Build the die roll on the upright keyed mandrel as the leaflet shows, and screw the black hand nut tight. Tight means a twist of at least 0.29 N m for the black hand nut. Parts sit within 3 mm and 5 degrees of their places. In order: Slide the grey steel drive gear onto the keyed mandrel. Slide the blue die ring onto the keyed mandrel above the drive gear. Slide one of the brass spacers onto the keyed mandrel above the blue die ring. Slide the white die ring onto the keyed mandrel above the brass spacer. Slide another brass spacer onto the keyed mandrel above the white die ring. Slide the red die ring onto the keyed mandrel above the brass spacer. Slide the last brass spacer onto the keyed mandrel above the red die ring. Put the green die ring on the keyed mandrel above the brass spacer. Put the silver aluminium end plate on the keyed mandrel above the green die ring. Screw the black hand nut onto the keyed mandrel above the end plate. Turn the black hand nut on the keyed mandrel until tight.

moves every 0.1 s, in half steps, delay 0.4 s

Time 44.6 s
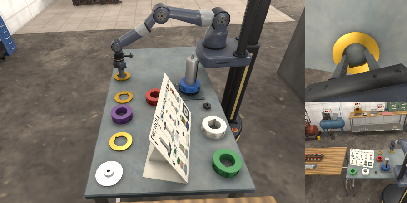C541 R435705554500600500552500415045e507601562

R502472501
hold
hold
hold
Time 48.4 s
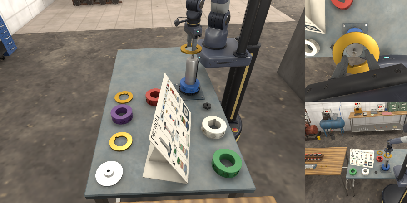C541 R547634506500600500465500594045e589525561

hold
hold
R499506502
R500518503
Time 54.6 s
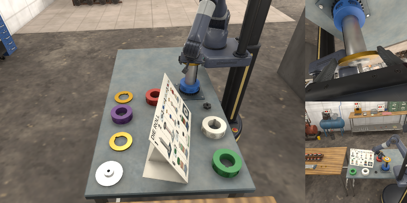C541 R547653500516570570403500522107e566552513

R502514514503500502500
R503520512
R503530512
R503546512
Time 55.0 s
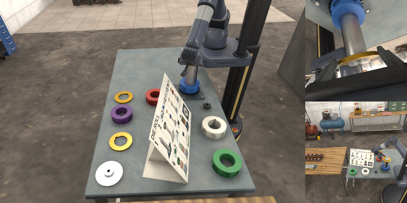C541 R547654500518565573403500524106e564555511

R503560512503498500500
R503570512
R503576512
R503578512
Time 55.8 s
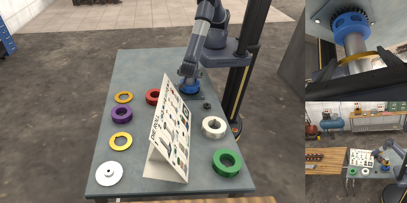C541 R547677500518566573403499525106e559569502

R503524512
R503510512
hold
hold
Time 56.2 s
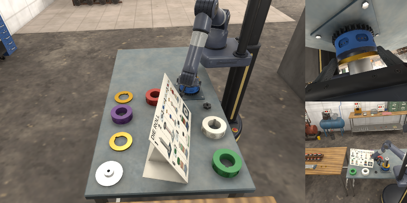C541 R547688500519566573403499526106e557577498

R501506506503498500510
R498504496
R494494475
R490486458499500502500
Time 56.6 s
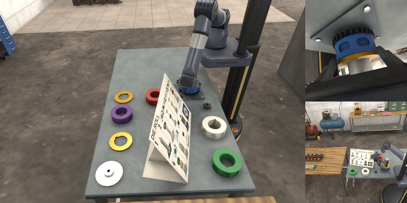C541 R547689500518565574403499525105e557579497

R485478445
R490472438496498502460
R523470436471494505460
R558472434444488509460
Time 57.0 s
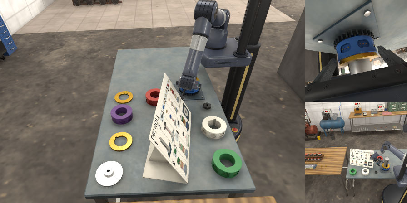C541 R545689495518565574403499525110e557581496

R569484417436488513460
R558502393437490511460
R531518374444488506460
R509526367449484506462
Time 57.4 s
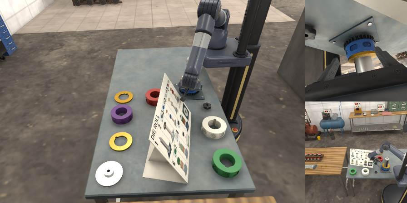C541 R550683481512579560402500520086e565572497

R499528376455484505500
R498524396459486503500
R499516425470490502500
R499508453482494501500
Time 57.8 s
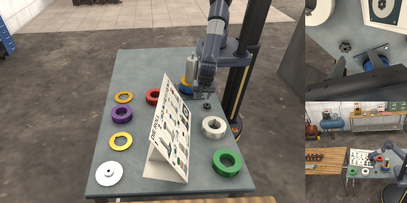C541 R558686454502597523400500510050e573567497

R499504479
hold
hold
hold
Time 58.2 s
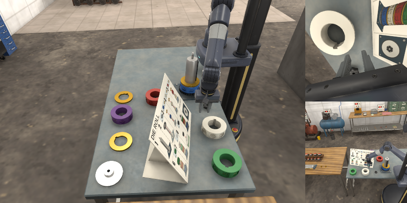C541 R558689437500600501400500502030e574570495

hold
hold
hold
R499498504
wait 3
B497503500
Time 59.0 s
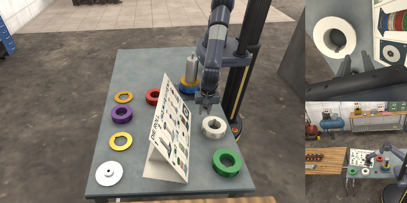C541 R558690436500600500400500502030e574571495

B488512500
R503500500 B478523500
B473529500
B476526500
B485516500
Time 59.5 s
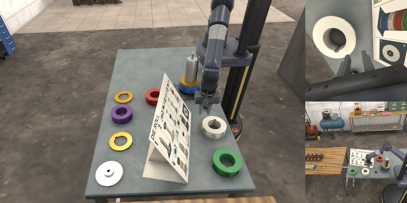C541 R558689436500600500400500502030e575571494

hold
hold
hold
hold
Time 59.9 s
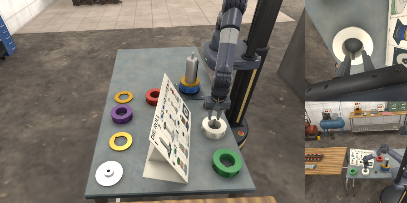C541 R570690424500600500400500502030e586571483

hold
hold
hold
R499516502
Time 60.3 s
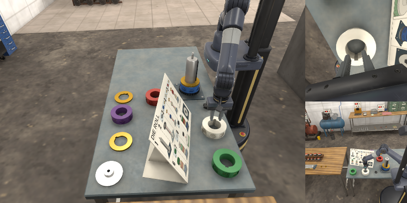C541 R569690425500600500400500502030e586571483

R497534500
R497542500
R497536500
R499524502
R500514503500500500536
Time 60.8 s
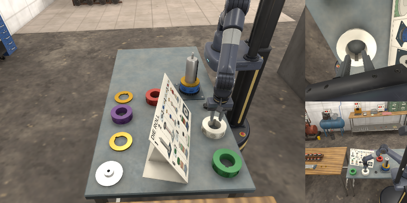C541 R570691424500600500400500502030e586572482

R502506501
R500504500
hold
hold
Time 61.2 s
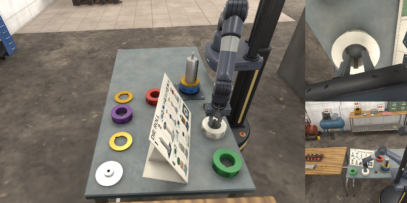C541 R569699424500600500400500502030e585578480

hold
hold
R500498503
R500494503
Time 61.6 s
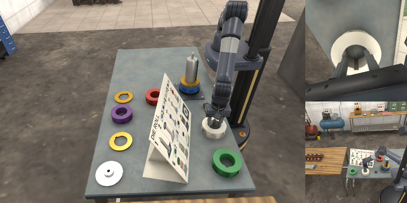C541 R569700424500600500400500502044e585578479

R500486503
R500474500
R500460500
R502450501
R500448503
R500450503
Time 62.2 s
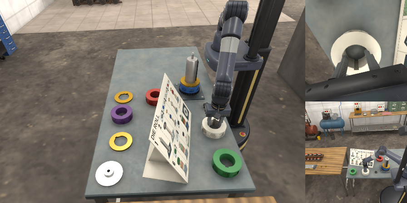C541 R569699424500600501400500502045e585576480

R500462500
R500474500
hold
R500494503
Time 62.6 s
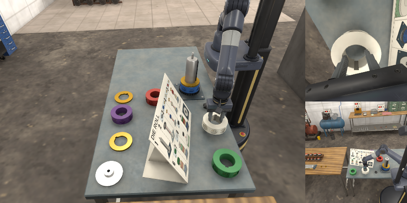C541 R569689424500600500400500502045e586570483

hold
hold
hold
hold
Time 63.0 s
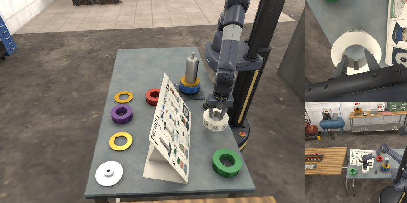C541 R569685424500600500400500502045e586568484

hold
R501484506
R498466512500504500500
R495444529500510500500
R493428551500516500500
R489414571500524500500
R488408585502528501500
R488408592503530500500
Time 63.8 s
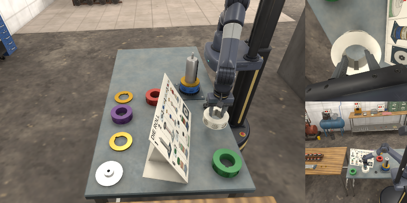C541 R569682425500600500400500503045e587566486

R485408596501532498500
R485410593500532500500
R483410594500532500500
R482408593500532500500
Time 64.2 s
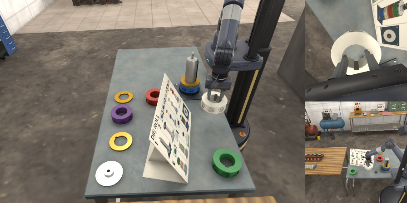C541 R566663441500600501402499522045e588545504

R482410593500532500500
R479414596502532501500
R474420602502532501500
R466442606500532500500
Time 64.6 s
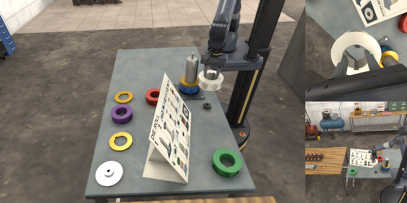C541 R563644461500600500410500544045e592532526

R463464611500534500500
R460492604500530500500
R464510589500522500500
R472514564502516501500
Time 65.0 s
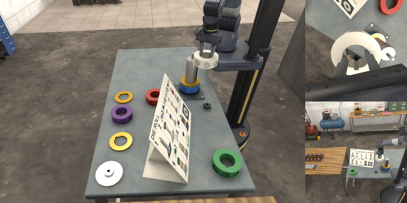C541 R559628479500600500422500562045e597526542

R482510539502510501500
R491504518
hold
hold
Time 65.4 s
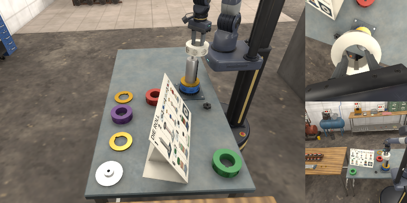C541 R550626503500600499438501578045e603524554

hold
hold
hold
R500508503
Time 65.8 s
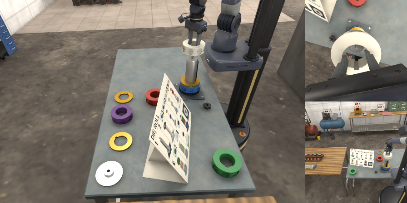C541 R548627506500600500440500580045e603524555

R501520506
R501530506
R499534504
R500536503
R500532503
R500524503
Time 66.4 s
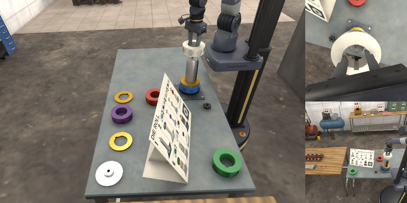C541 R548629506500600500440500580045e602524554

R500516503
R502510501
R502508501
R500508503
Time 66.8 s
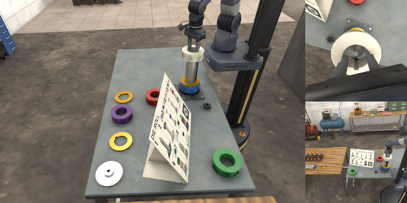C541 R548638506500600500440500580045e597525549

R500508503500502500490
R499504502500502500490
R499498502500500500490
R502498501500500500492
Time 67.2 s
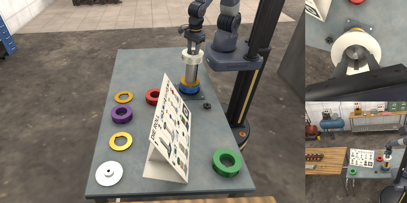C541 R548641506500600500440500580045e595526548

hold
hold
R500498503
R498490503
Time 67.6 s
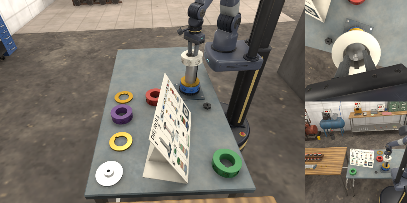C541 R548642506500600500441500581027e595526548

R494478501501498498500
R494464498504492495500
R492458494509484489540
R487470484516470480540
R483486473522456472540
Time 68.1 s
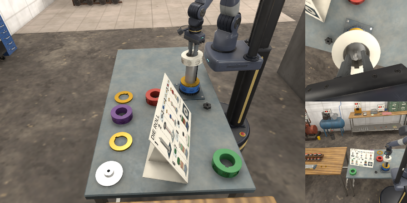C541 R547641506500600500441500581027e596525548

R488496470527450470540
R496498473530448473540
R502502478532448477540
R506504479533448481540
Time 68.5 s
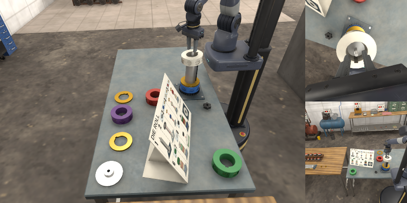C541 R545634504510599510428500569041e589528542

R512510482534448483537
R515516484534448486500
R517528488533450491500
R516538492531452494500
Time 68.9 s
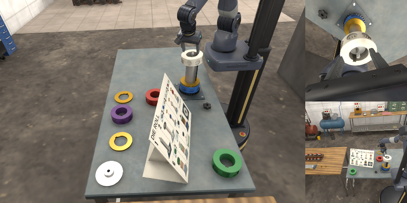C541 R544634498520592534409504541072e581533530

R513550500521466496500
R507554511511482499500
R502542517
R500524516
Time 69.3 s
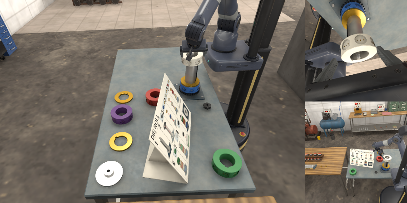C541 R547638494510578562400508506108e579541515

R498510512
R501502506500500500500
hold
hold
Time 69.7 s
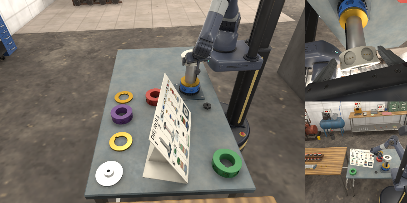C541 R549649496499570571401510489109e578547506

R500498510495500503500
R499500517491500505489
R499500520
R498500519499500502500
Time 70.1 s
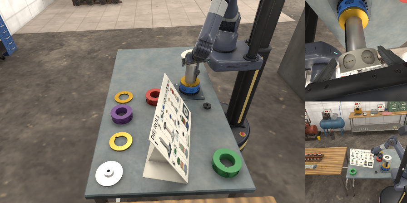C541 R549650496499570572401510489109e578547506

R499502520502502501500
R498502519502504501500
R495502519504514501500
R493502518504526501500
